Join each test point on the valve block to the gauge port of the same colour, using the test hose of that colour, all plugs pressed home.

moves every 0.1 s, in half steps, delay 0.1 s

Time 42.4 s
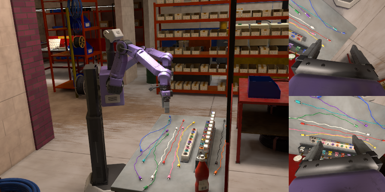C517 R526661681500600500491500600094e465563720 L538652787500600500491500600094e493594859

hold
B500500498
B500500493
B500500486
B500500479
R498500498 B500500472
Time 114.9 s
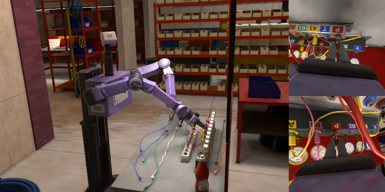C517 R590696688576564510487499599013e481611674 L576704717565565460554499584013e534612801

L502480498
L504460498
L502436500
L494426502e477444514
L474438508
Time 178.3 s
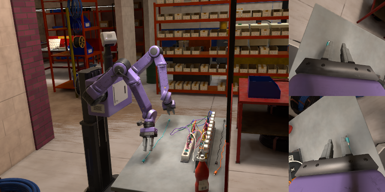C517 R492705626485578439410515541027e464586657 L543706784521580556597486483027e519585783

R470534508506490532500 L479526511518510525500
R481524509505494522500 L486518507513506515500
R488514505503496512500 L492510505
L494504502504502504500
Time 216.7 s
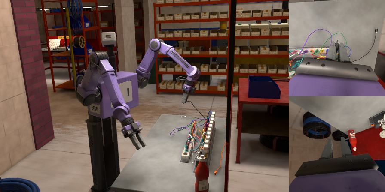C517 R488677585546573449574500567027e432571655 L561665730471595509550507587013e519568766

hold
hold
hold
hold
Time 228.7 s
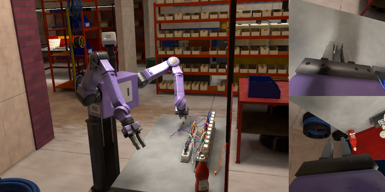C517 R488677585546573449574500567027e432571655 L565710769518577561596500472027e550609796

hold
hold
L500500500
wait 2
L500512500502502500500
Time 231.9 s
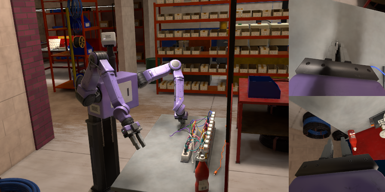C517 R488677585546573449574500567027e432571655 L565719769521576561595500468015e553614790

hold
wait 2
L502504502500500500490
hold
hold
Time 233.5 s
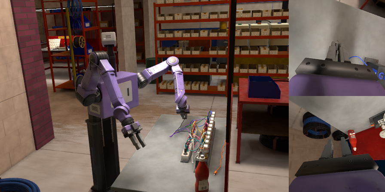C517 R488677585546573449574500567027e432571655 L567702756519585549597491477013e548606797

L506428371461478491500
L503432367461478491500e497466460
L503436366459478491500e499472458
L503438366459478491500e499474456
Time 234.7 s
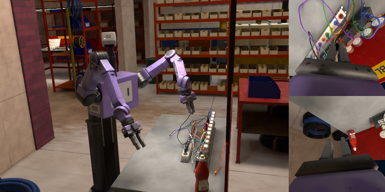C517 R488677585546573449574500567027e432571655 L570672693526596498594475525013e546592773

L498472352459478491500e489498417
L496480350459478489500e486502413
L496486350459478489500e482504407
L496490350459478489500e476508403
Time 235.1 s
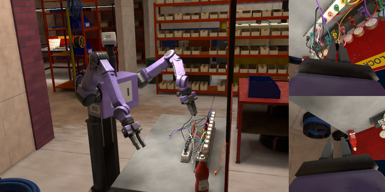C517 R488677585546573449574500567027e432571655 L570666666534592479587478544013e544591755

L494490350459480489500e469512400
L494492350459480489500e463518398
L494496352459480489500e459526396
L495508356459478489500e455536395
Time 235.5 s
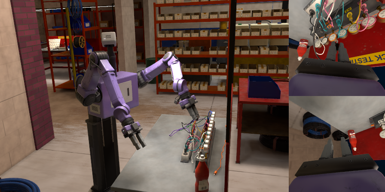C517 R488677585546573449574500567027e432571655 L569664641543583464580484558013e538594738

L496534374459480489500
L499564398461480489500
L502590436467484490500
L502602468476488494500e475548448
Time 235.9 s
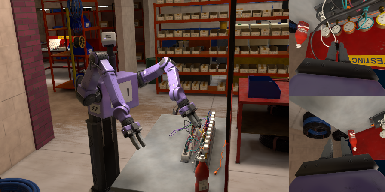C517 R488677585546573449574500567027e432571655 L568670621552571453571494570013e531601723

L501600490484492495500e488546463
L502590500
L502568502
L500548502
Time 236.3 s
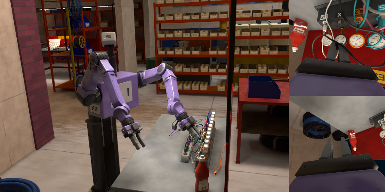C517 R488677585546573449574500567027e432571655 L568684618556565449568499574013e529607718

L500528500
hold
hold
hold
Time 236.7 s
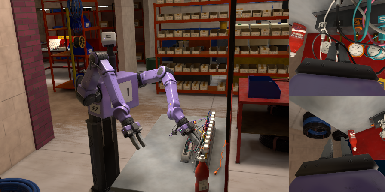C517 R488677585546573449574500567027e432571655 L568691618556565449568499574013e529610717

hold
L500500502
hold
hold
L500500500
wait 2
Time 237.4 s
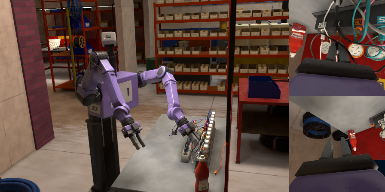C517 R488677585546573449574500567027e432571655 L568691618556565449568499574013e529610717

L500510500
L500520500
L500528500
L500530500
L500526500
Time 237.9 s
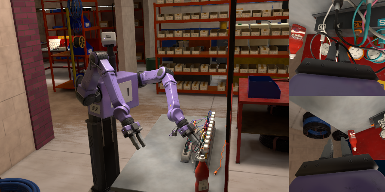C517 R488677585546573449574500567027e432571655 L568693618556565449568499574013e529612716

L500522500
L500520500
L500520500
hold
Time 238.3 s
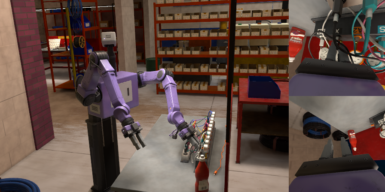C517 R488677585546573449574500567027e432571655 L569698618557565449568499574013e528615715

hold
hold
hold
hold
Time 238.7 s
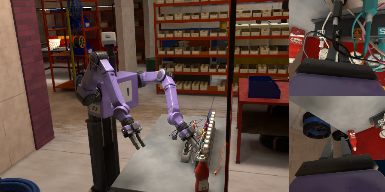C517 R488677585546573449574500567027e432571655 L568698618557565449568499574013e528615714

L500516500502500502500
L502524500502500504500
L502532500504500504500
L502536500504500506500
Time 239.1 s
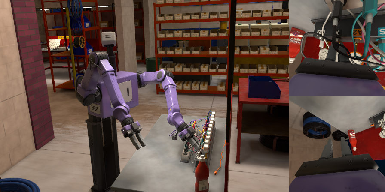C517 R488677585546573449574500567027e432571655 L568699618557565449567499574013e528615714

L502536500
hold
hold
hold
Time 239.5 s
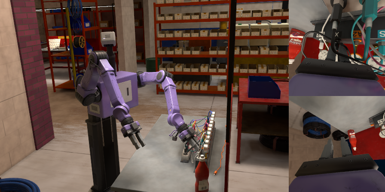C517 R487676586546573449574500567027e432571655 L568700618557565449568499574013e528617714

hold
hold
hold
hold
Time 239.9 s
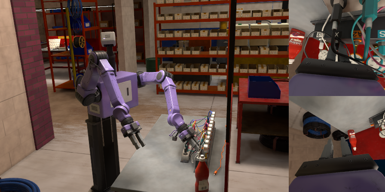C517 R487676586546573449574500567027e432571655 L568700618557565449568499574013e528617714

L500516500502500502500
L500504500502500500514
L500502500
L502496498500500500500
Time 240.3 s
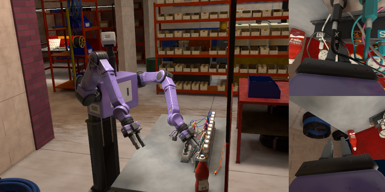C517 R488677585546573449574500567027e432571655 L568701618557565449568499574027e528616714

hold
L496494504500500500489
L489492511502500502500e507488510
L479484519504500506500
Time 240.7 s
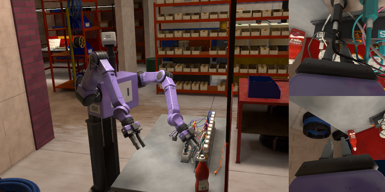C517 R488677585546573449574500567027e432571655 L568700618557565449568499574016e528615714

L464468536
L453450551504502502500
L448432568510508497500
L453418581516516495500
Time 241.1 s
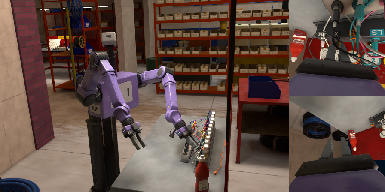C517 R488677585546573449574500567027e432571655 L563694624555567450568499573016e528604719

L472412592522524495500e510394586
L490414599526530492500e517404601
L519428607528532492500e527424610
L541446612528534492500e532444614
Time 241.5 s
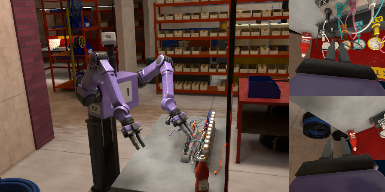C517 R488677585546573450574500567027e432571655 L558680639551571451577488563016e530588734

L563470612528534492500e538466614
L577488611530534492500e541484610
L587500609530534492500e543500603
L591506606530534492500e543512599
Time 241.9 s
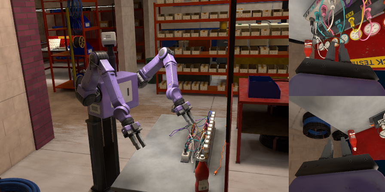C517 R488677585546573450574500567027e432571655 L568675657545576453587475543016e537583753

L593510606527534490500e542522597
L593512604527534490500e540530598
L593512604527534490500e538540596
L593512604527534490500e534546594
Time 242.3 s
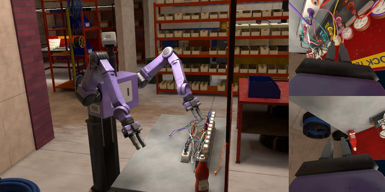C517 R488677585546573449574500567027e432571655 L583676675540581457592466521016e543588769

L593512604527534490500e530552590
L593512604527534490500e525554583
L593512604529534490500e521556573
L593514604529534490500
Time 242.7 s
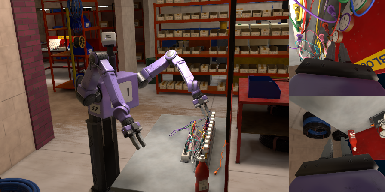C517 R488677585546573449574500567027e432571655 L598678692537585462591460498016e548597784

L593514604529534490500
L593514604527534490500
L593514604527532490500
L593514604527532490500e508544530
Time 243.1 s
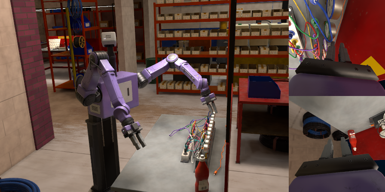C517 R488677585546573449574500567027e432571655 L612680707535588469587457477016e549603790

L593520604526530492500
L591530602522526493500
L582552595516518495500
L571572581510510495500
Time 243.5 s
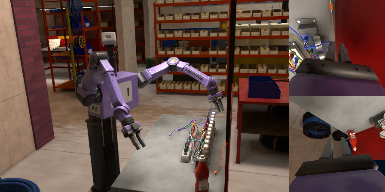C517 R488677585546573449574500567027e432571655 L629684726534591476579459454016e551612794

L552592557
L532600534
L515596515
L504584504
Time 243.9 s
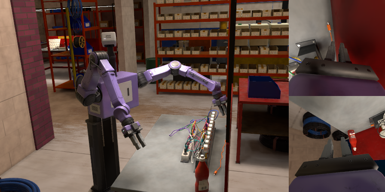C517 R488677585546573449574500567027e432571655 L637699736534591478577460450016e554619791

L500562498
L500544498
L500526498
hold
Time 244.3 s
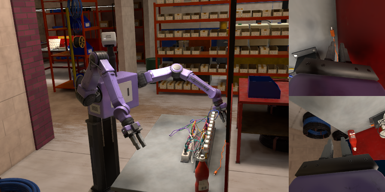C517 R488677585546573449574500567027e432571655 L638709736534591478577459451016e555621789

hold
hold
hold
L500512500
L500526500
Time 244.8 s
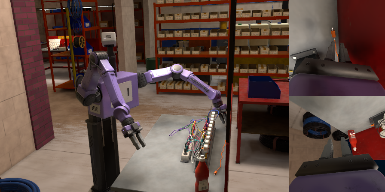C517 R488677585546573449574500567027e432571655 L638710736534591478577459451016e556622788

L500538500
L500542500
L500538502
L500532500
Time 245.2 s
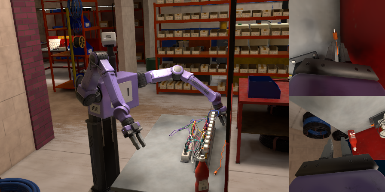C517 R488677585546573449574500567027e432571655 L638716736534591478577459451016e557625786

L500520500
hold
L500504500500500500490
hold
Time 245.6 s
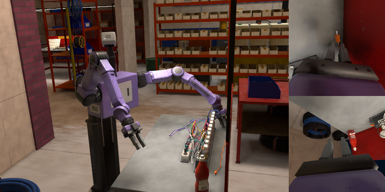C517 R488677585546573449574500567027e432571655 L638719736535591478577459451016e557626785

L500506502
hold
L500506506
L503502518
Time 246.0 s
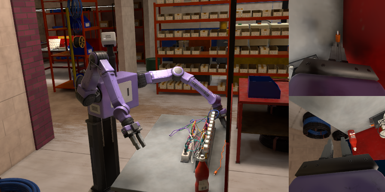C517 R488677585546573449574500567027e432571655 L638719736535591478576459451003e557626785

L508500536502500502500
L510500559504500506500
L509500578505500510500
L498500590507498514500
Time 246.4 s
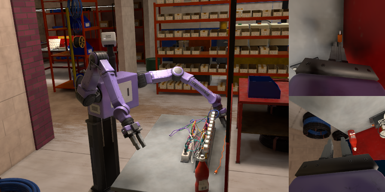C517 R488677585546573449574500567027e432571655 L639719742533592479577461450003e556627788

L486502593509498515500e487510545
L474504590511498517500
L467504584511498517500
L468504568511498517500
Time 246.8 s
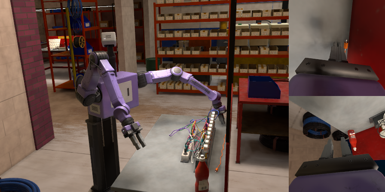C517 R488677585546573449574500567027e432571655 L637720757525595484581470449002e554628796

L473502550511498515525
L484502529
L493500512
hold
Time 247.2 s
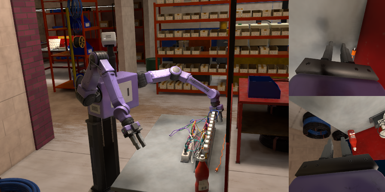C517 R488677585546573449574500567027e432571655 L633720765518598489583478448027e553628798

hold
L500498502
L500496502502500500500
L500490502512498497500
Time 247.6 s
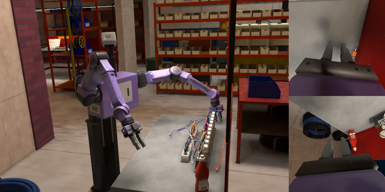C517 R488677585546573449574500567027e432571655 L633720766518598489583479448027e553628798

L500486504522498495500
L502480506534496492500
L503480510539496489500
L507478512543496487500
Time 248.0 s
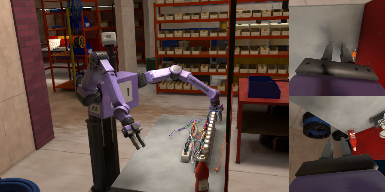C517 R488677585546573449574500567027e432571655 L633717767521598505584484447027e554624795

L507480514545496487500
L511480515545496487500
L513482517545496487500e510486441
L513486519543496487500
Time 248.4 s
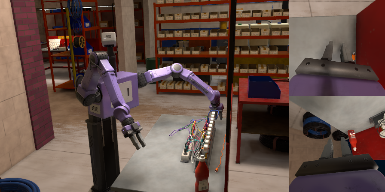C517 R488677585546573449574500567027e432571655 L634714769528591530584492446027e556620786

L513490517543496487500
L511494515539496487500
L509494511533496490500
L504496506522496493500
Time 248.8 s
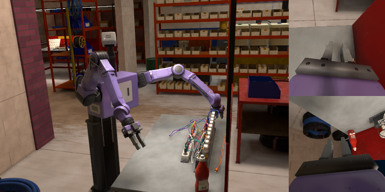C517 R488677585546573449574500567027e432571655 L636713772533580550585499447027e557620776

L502496504512498497500
hold
L500500502502500500500
hold
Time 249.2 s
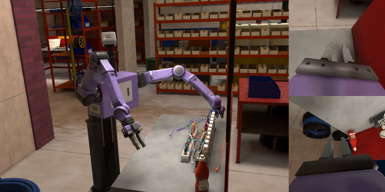C517 R488677585546573449574500567027e432571655 L637712772533577555585500448027e558621773

hold
hold
L499500490488500501486
L499498480474498500500
L500498468460496499500
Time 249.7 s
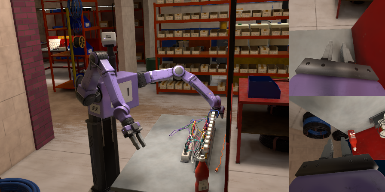C517 R488677585546573449574500567027e432571655 L637712772533577554585500448026e558621773

L499496458454496499500
L501496450452496499500
L502496444452496499500
L506496441452496499500
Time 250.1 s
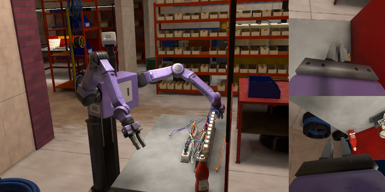C517 R488677585546573449574500567027e432571655 L637712766533588535586487451013e556618780

L508500441452496499500
L508502441452496499500
L510504443452496499500
L512504443456496499500
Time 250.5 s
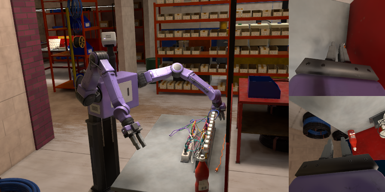C517 R488677585546573449574500567027e432571655 L638712756533594511587474459013e556620786

L513506447462496498500
L513506455474498500500
L510508463
L508506473
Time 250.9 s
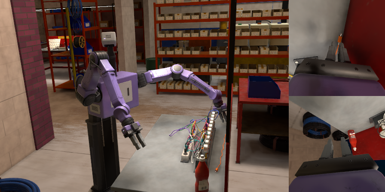C517 R488677585546573449574500567027e432571655 L640713747533594489588465468013e556624787

L505504482
hold
hold
L500500498
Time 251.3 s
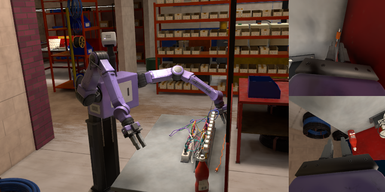C517 R488677585546573449574500567027e432571655 L641714743533594488588465468013e557624785

hold
hold
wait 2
L504512498498496496500
L510522493497492492500
